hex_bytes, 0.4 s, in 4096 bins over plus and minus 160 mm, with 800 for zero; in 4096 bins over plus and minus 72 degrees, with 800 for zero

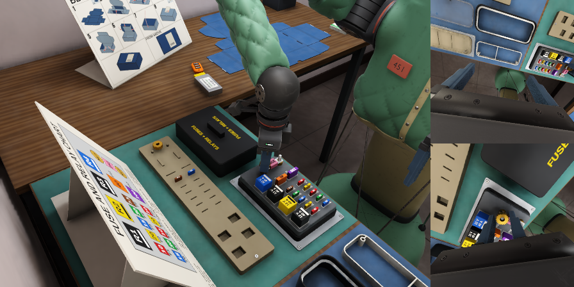R 139 615 610, 0 100 0, 16 0 99, 29. L 353 408 330, 0 100 0, -62 0 79, 110. Camera 686, 2 68 74, 100 -3 0

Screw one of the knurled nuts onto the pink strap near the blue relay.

7F88067E28027FE2B6BBD7F37EE7FD800800800000
